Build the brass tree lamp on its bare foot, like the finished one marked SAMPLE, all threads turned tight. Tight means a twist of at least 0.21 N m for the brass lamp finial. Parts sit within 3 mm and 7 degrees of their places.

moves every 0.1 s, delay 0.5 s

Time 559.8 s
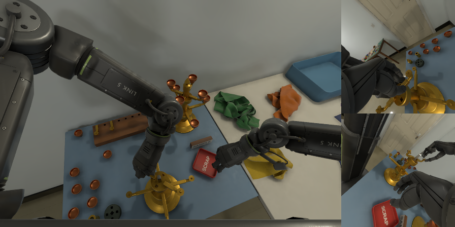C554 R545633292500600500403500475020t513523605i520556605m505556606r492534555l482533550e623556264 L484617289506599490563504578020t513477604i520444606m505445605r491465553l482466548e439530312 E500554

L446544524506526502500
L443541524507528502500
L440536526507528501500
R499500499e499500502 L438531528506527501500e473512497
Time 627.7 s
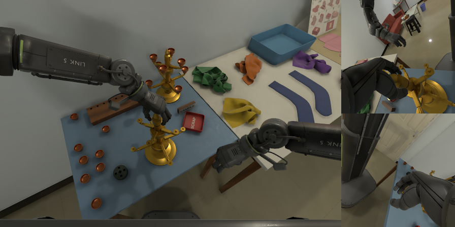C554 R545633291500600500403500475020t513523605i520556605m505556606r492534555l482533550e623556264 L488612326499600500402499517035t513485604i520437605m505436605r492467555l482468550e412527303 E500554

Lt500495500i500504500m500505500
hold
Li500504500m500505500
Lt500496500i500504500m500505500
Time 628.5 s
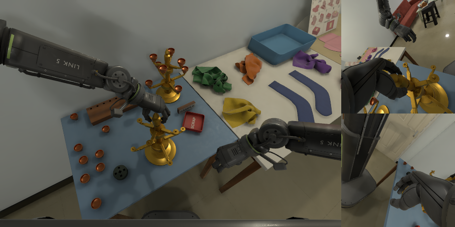C554 R545633291500600500403500475020t513523605i520556605m505556606r492534555l482533550e622556264 L488611326500600500400500499029t513482604i520440605m505440605r492467555l482468550e413522302 E500554

Lt501481495i499507498m500509497r500500497l501500498
Lt501486496i499506498m499507497l501500498
L500499498501509500500t501486496i499507498m499509497r500500498l501500498
L500499498501525500500r500500498l500500498
L500499499500540500500r500500498l500500498
L499499499500549500500t501484496r499500498l500500498
L499499499500553500500t500482494i499507498r499500498
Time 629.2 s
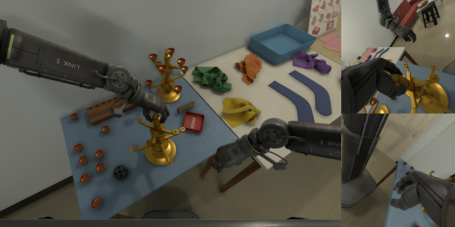C554 R545633291500600500403500475020t513523605i520556605m505556606r492534555l482533550e622556264 L488611326500600500400500499022t513478604i520443605m506443605r492466553l482467549e413522302 E500554

L500499499500554500500t500480494i499508498m500510497r500499498l500499498
L500499498499555500500t500480493m500510496
L500499498499555500500i499509497r500499499
L500499498499546500500r500499499l500499499
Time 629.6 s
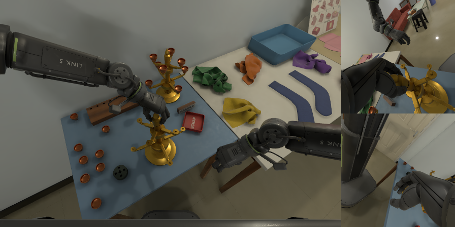C554 R545633291500600500403500475020t513523605i520556605m505556606r492534555l482533550e622556264 L488611326500600501402500520022t514479604i520444605m505444605r492466551l483467546e411528303 E500554

L500499498500530500500
hold
hold
Lt498480494i498508498r499499499l500499500
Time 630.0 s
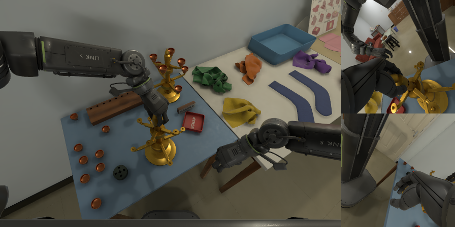C554 R545633291500600500403500475020t513523605i520556605m505556606r492534555l482533550e622556264 L488611326500600501430499571021t514478604i520444605m505444605r492466548l482466544e418537308 E500554

hold
Lt499484496i499506499m500507498
Lt500495499i500502500m500503500r501500500l500501500
Lt501500500i501500500m500499500r501501501
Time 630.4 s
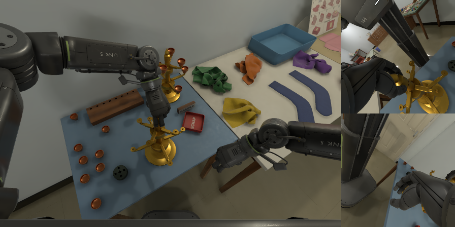C554 R545633291500600500403500475020t513523605i520556605m505556606r492534555l482533550e622556264 L488611326501600500464500593021t514478604i520444604m505444605r492465548l482465543e426539311 E500554

Lt500501500i500499500
Lt500501499i500498499m500498499
Lt500501500i500497500m500497500
Lt499504500i500495500m500494500r500500501l501500501
Lt499505500r499500503l501502502
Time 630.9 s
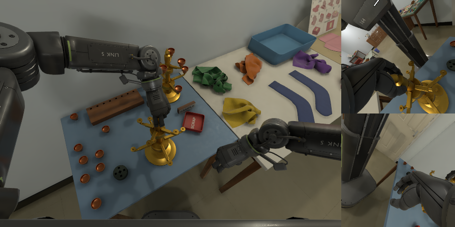C554 R545633291500600500403500475020t513523605i520556605m505556606r492534555l482533550e622556264 L488611326500600500465500594023t514480605i520444605m505444606r492464547l481465543e426539311 E500554

Lt499503500i500497500r499501503l500501504
Lt499501500m501499500r500501505l500501503
L499500499500497500500l500500502
L499500499500483500500r500500504l500500501
L499500499500467500500i499499500m500499500r500500502l500500501
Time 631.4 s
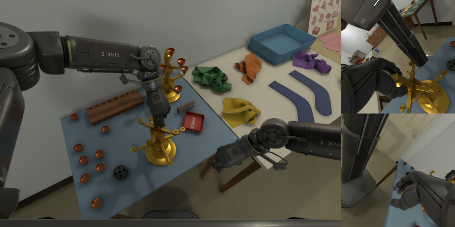C554 R545633291500600500403500475020t513523605i520556605m505556606r492534555l482533550e622556264 L488611326500600500465500594030t514482604i521440605m505440605r492465548l482466543e426539311 E500554

L498499499500454500500l500500501e468489487
L498499499500448499500l501500501
L498499498500446499500l501500501
L499499498500445499500l500500501
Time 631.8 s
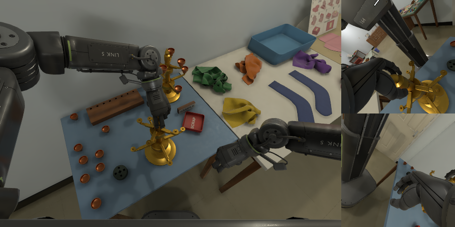C554 R545633291500600500403500475020t513523605i520556605m505556606r492534555l482533550e622556264 L488611326500600500464500593035t513485604i521437605m505437605r492466553l482467547e426539311 E500554

L500498499500445499500l500500502
L500498499500448499500
L499498499500462499500
hold
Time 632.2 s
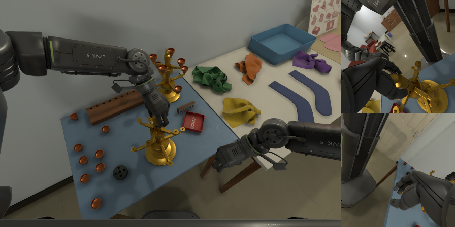C554 R545633291500600500403500475020t513523605i520556605m505556606r492534555l482533550e622556264 L488612326499600500429499570036t513485604i520436605m505436605r492466555l482467548e418536308 E500554

hold
hold
hold
hold
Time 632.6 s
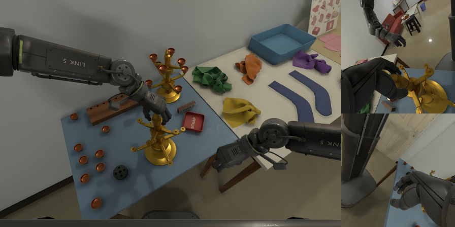C554 R545633291500600500403500475020t513523605i520556605m505556606r492534555l482533550e623556264 L488612326499600500402499517036t513485604i520436605m505436605r492466555l482467550e411528303 E500554

Lt500495500i500504500m500505500
hold
L500499499t500495500i500504500m500505500
Lt499496500i500504500m500505500
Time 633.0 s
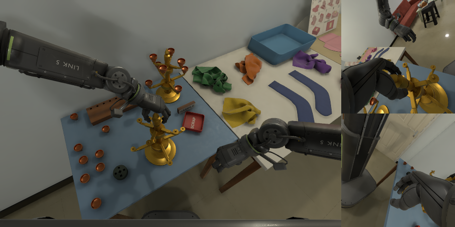C554 R545633291500600500403500475020t513523605i520556605m505556606r492534555l482533550e622556264 L488611326500600500400500499036t513485604i520436605m505436605r492466555l482467550e412522302 E500554

Lt499496500m500505500
Lt500501500i500504500m500499500
Lt500496499i500501500m500502499
Lt501488497i500503499m500506498r500500499l500500498
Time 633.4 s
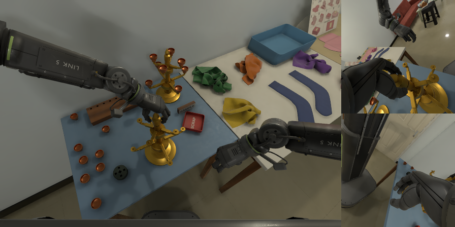C554 R545633291500600500403500475020t513523605i520556605m505556606r492534555l482533550e622556264 L488611326500600500400500499028t513481605i520440605m505440605r492466555l482467550e412522302 E500554

Lt501480494i499507498m500509497r500500497
Lt501485496i499506499m500507498l501500498
L500499498500509500500r500500498l501500498
L500499498500525500500m499507498r500500498
L500500498500540500500r500500498l500500498
L499500499500549500500t501483495i500507498m500508497r500500498l500500498
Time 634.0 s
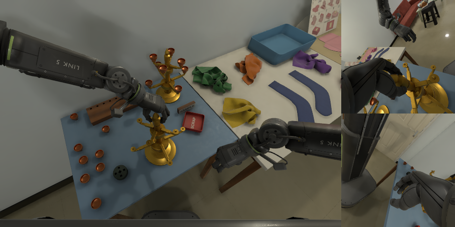C554 R545633291500600500403500475020t513523605i520556605m505556606r492534555l482533550e622556264 L488611326500600500400500499024t513479604i520443605m505443605r492466555l482467550e412522302 E500554

L500500498500553499500t501481495i499508498r500500498
L500499498500555499500t501479493i499509497m500509496r500500498l500500498
L500499498500555499500
L500499498500555500500r499499498l500499499
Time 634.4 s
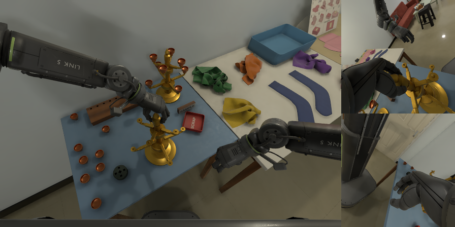C554 R545633291500600500403500475020t513523605i520556605m505556606r492534555l482533550e622556264 L488611326500600500400500508022t513479604i519443605m505444605r492466552l483467547e411525302 E500554

L500499498499546500500m500509497l500499499
L500499498499530500500
hold
hold
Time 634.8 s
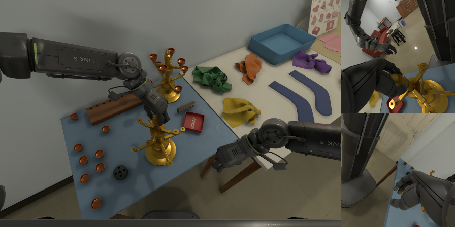C554 R545633291500600500403500475020t513523605i520556605m505556606r492534555l482533550e622556264 L488611326500600501420500560022t513478604i519443605m505444605r492466549l482467545e415536306 E500554

Lr500499499l500499499
hold
Lt500485496i499507499m500507498r500499500
Lt500495499i500502499m500502499r500500501l500500501
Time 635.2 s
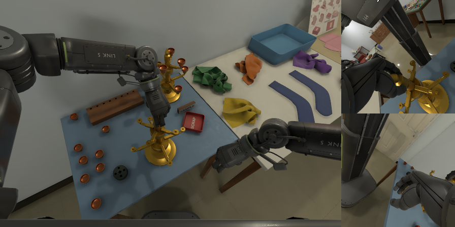C554 R545633291500600500403500475020t513523605i520556605m505556606r492534555l482533550e622555264 L488611326501600500460501592021t513478604i520443605m505444605r491466548l482466543e425540310 E500554

Lt500501500i500499500m500499500r500501501l500501501
Lt500501500r500501500
Lt500501500i500498500m500498500
Lt500501500i500497500m500497500
Lt500504499i500494500m500494500r500500501l501500501
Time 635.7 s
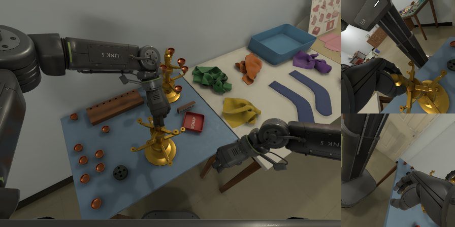C554 R545633291500600500403500475020t513523605i520556605m505556606r492534555l482533550e622556264 L488611326501600499465501594022t513478604i520443605m505444605r491465547l482465543e426540311 E500554

Lt499505499i500496500
Lt499503500r500500504l501501504
hold
L499499499501497500500
L499499499501483500500r500500502
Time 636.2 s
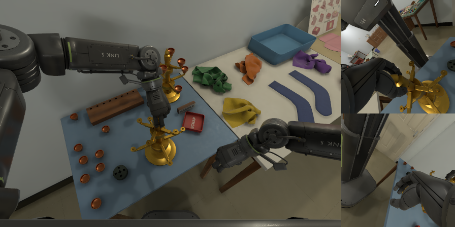C554 R545633291500600500403500475020t513523605i520556605m505556606r492534555l482533550e622556264 L488611326501600499465501594027t513482605i520441605m505442605r492466547l481466544e426540311 E500554

L499499499501467500500l500500501e478492492
L499500499500454500500r500500502l500500501
L498500499500448500500l500500501
L499499498500446499500r500500502l500500502
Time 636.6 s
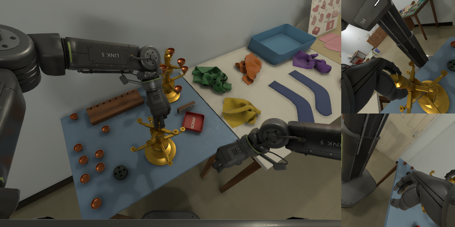C554 R545633291500600500403500475020t513523605i520556605m505556606r492534555l482533550e622556264 L488611326501600499465501594036t513486604i520437605m505437605r492466551l482467547e426540311 E500554

L499499498500445499500
L499499498500445499500
L499498499500448499500
L500498499500462499500
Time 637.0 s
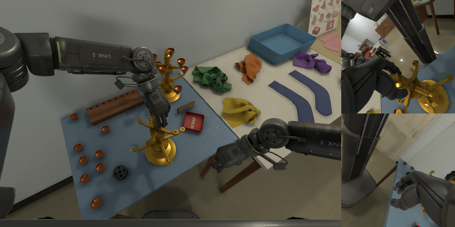C554 R545633291500600500403500475020t513523605i520556605m505556606r492534555l482533550e622556264 L488611326500600501440499580036t513486604i520437605m505437605r492466553l482467548e420538309 E500554

L500498499
L500499499500491499500
hold
hold
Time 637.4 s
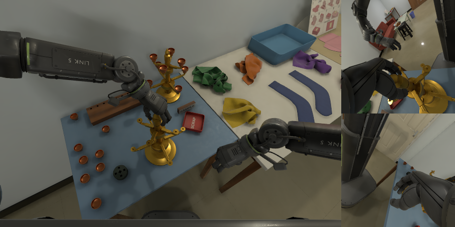C554 R545633291500600500403500475020t513523605i520556605m505556606r492534555l482533550e623556264 L488612326499600501405499532036t513486604i520437605m505437605r492466555l482467550e411532304 E500554

hold
hold
Lt500495500i500504500m500505500
hold
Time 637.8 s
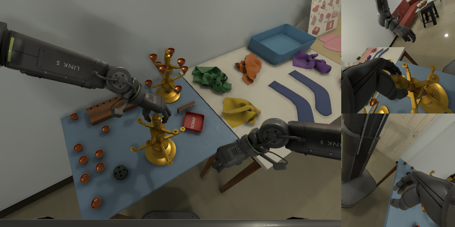C554 R545633291500600500403500475020t513523605i520556605m505556606r492534555l482533550e622556265 L488611326500600500400500499036t513486604i520437605m505437605r492466555l482467550e412523302 E500554

L499499499t500495500m500505500
Lt500496500i500504500m500505500
Lt500501500m500505500
Lt500501500i500504501m501500500
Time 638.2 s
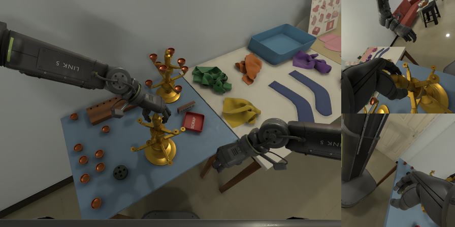C554 R545633291500600500403500475020t513523605i520556605m505556606r492534555l482533550e622556264 L488611326500600500400500498035t513485604i520437605m505437605r492466555l482467550e412523302 E500554

Lt500495499i500500501m500502499
Lt501487497i499504499m500506498r500500499l501500498
Lt501480495i499507497m499509497r500500497
Lt501482495
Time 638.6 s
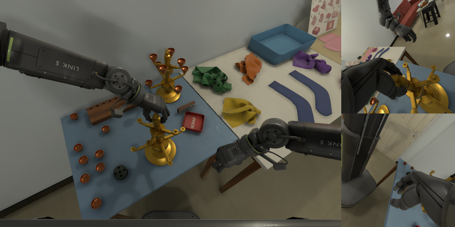C554 R545633291500600500403500475020t513523605i520556605m505556606r492534555l482533550e622556264 L488611326500600500400500499025t513481605i520442605m505443606r492466555l482467550e412523302 E500554

L500499499500509500500t501486496r500500498l501500498
L500499499500525500500m500509497r500500498
L500499499500541500500r500500498l500500498
L500499499500550500500t500484496r500500498l500500498
L500499499500554499500t499482495i499507498m500509496r500500498l500500498
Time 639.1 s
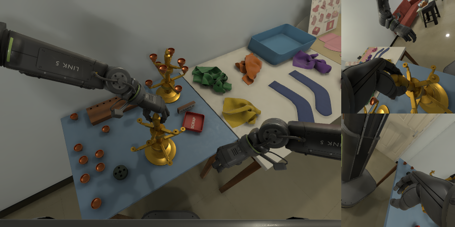C554 R545633291500600500403500475020t513523605i520556605m505556606r492534555l482533550e622556264 L488611326500600500400500499022t513479604i520444605m505444605r492466553l482467548e412523302 E500554

L500499499500554499500t499480494i499508498m500510496r500500498
L500499498499555499500t499480494i499509498m500511496r500499498l500499498
L500499498500555500500e542510518
L500499498500546500500e539500514
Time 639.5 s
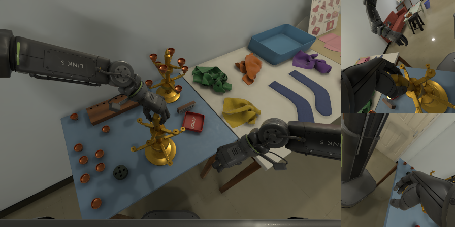C554 R545633291500600500403500475020t513523605i520556605m505556606r492534555l482533550e623556264 L488611326500600500404499527022t514479604i520444605m505445605r492466551l483467546e410530303 E500554

L500499499500530500500
Lr499499499l500499499
hold
hold
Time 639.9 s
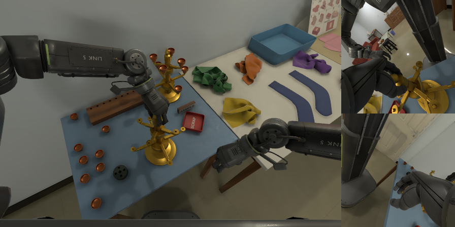C554 R545633291500600500403500475020t513523605i520556605m505556606r492534555l482533550e622556264 L488611326501600500436500577021t514479604i520444605m505445605r492466548l482466544e417539308 E500554

hold
Lt498487497i499505499m500507498
Lt499495499i500502499m500502499
Lt500501500i500499500m500499500
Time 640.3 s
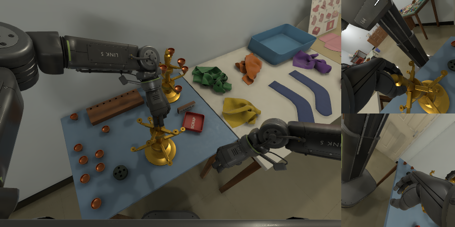C554 R545633291500600500403500475020t513523605i520556605m505556606r492534555l482533550e622556264 L488611326501600500464501593021t514479604i520445605m506445605r491465548l482466543e426539311 E500554

Lt500501500i500499500m500499500
Lt500501500i500498500m500498500
Lt500502500i500498500m500498500
Lt499505500i500495500m500494500r500501501l500500501
Lr501502503
Lt499502500i500496500r500501505l500501503
Ll501503504
L499500499500497500500r500500502l501501505
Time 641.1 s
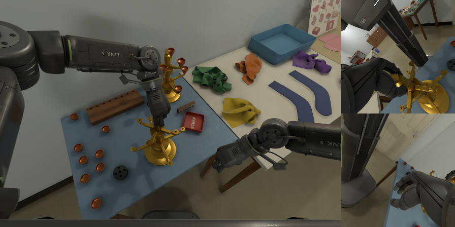C554 R545633291500600500403500475020t513523605i520556605m505556606r492534555l482533550e622556264 L488611326501600500465500594026t514481605i520442605m506442606r491464547l482465543e427539311 E500554

L499500499500483500500r500500502
L499500499500467500500l500500502
L498499499500454500500r500500502
L498499498500448500500r500500502l500500501
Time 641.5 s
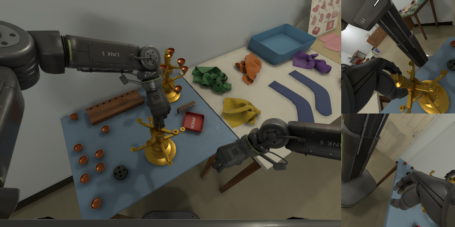C554 R545633291500600500403500475020t513523605i520556605m505556606r492534555l482533550e622556264 L488611326501600500465500594036t513485605i520437605m506437606r492466551l482466545e427539311 E500554

L498499498500446500500
L499499498500445499500
L499499499500445499500
L500498499500448499500
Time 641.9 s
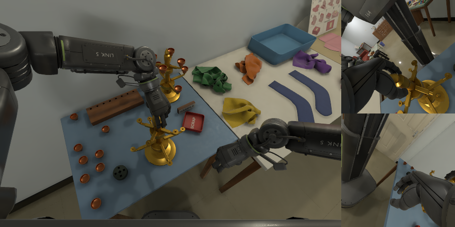C554 R545633291500600500403500475020t513523605i520556605m505556606r492534555l482533550e622556264 L488612326500600500446500584036t513485605i520436605m506437606r492466553l482467549e423538310 E500554

L499498499500462499500
hold
L499499499500491499500
hold
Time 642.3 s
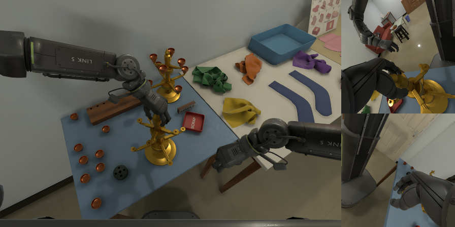C554 R545633291500600500403500475020t513523605i520556605m505556606r492534555l482533550e623556264 L488612326499600500408499539036t513485605i520436605m506437606r492466555l482467550e413534305 E500554

hold
hold
Lt499495500i500505500m500506500
hold
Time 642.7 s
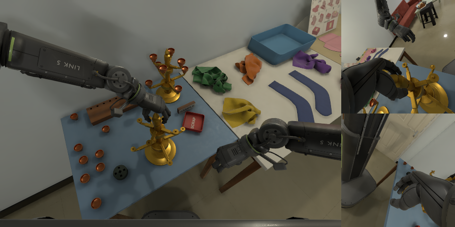C554 R545633291500600500403500475020t513523605i520556605m505556606r492534555l482533550e622556265 L488611326500600500400500500036t513485605i520436605m506437606r492466555l482467550e412523302 E500554

Lt500495500i500505500m500506500
L500499499t500495500i500505500m500506499
Lt500500499i500505500m500501499
Li500503500
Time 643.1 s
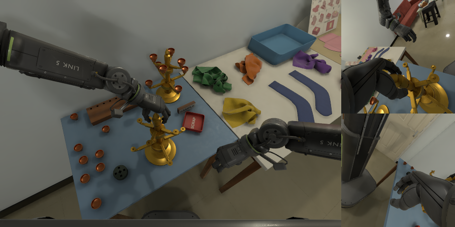C554 R545633291500600500403500475020t513523605i520556605m505556606r492534555l482533550e622556264 L488612326500600500400500498035t513485605i520437605m506437606r492466555l482467550e412523302 E500554

Lt501491498i499503499m499505498
Lt501483496i499506498m499509497r500500497l500500498
Lt501483496l501500498
Li499506498m500507498
L500499498500509500500r500500498l501500498
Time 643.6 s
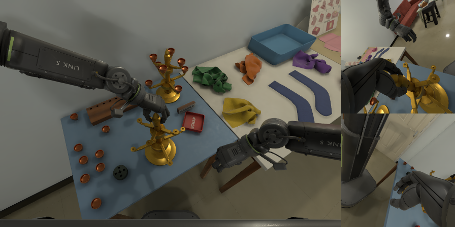C554 R545633291500600500403500475020t513523605i520556605m505556606r492534555l482533550e622556264 L488611326500600500400500499025t513481605i521443606m506443605r492466555l482467550e412523302 E500554

L500499498500525500500r500500498
L500499498500541500500r500500498l500500498
L499499499500550500500t502484496r500500498l500500498
L499499499500554500500t502482495i499508498m500508497r500500498e520529516
L500499498500554499500t501480494i498509498m500509497r500499498l500499498
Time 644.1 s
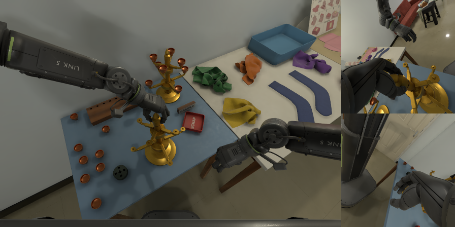C554 R545633291500600500403500475020t513523605i520556605m505556606r492534555l482533550e622556264 L488611326500600500400500499022t512479604i520444605m505444605r492466553l482467548e412523302 E500554

L500499498500555499500i498510497m500510496r500499498
L500499498500555499500
L500499498500546500500t501479493r500499499l500499499
L500499498500530500500
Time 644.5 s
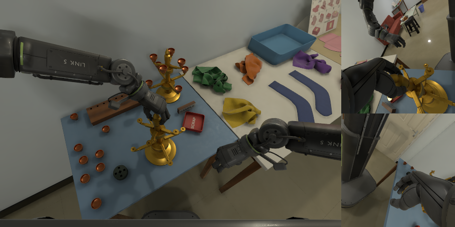C554 R545633291500600500403500475020t513523605i520556605m505556606r492534555l482533550e623556264 L488611326500600500406500534022t513479604i520444605m505444605r492466550l482467546e411532304 E500554

hold
L499499498
L499499498500501501500
hold
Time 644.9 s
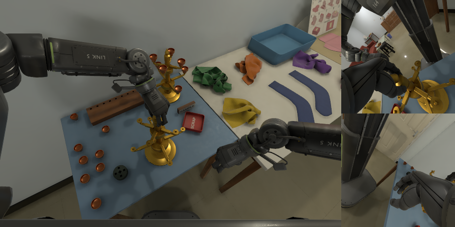C554 R545633291500600500403500475020t513523605i520556605m505556606r492534555l482533550e622556264 L488612326501600500442500581021t513478604i520444605m505445605r492465548l482466544e420539309 E500554

Lt500480493r499499499
Lt499484495i499507498m500507497
Lt500495499i500502499m500502499r501500500
Lt500501500i500499500m500499500r501501501
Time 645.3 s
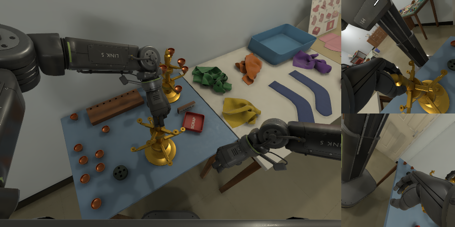C554 R545633291500600500403500475020t513523605i520556605m505556606r492534555l482533550e622556264 L488612326501600500465501594021t513478604i520444605m505445605r492465547l482465543e426540311 E500554

Li500499500m500499500
Lt500501500i500498500m500498500
Lt500501500i500497500m500497500
Lt500505500i500494500m500494500r500500501l500501501
